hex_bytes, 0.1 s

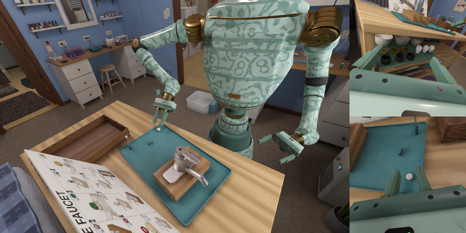R -128 508 621, -40 61 -68, -86 0 50, 34. L 390 593 468, -94 7 -33, -34 -6 94, 110. Base. Camera 567, -5 61 79, 100 8 0

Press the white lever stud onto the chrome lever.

800800800800800800B0A800800800800800800000800800800
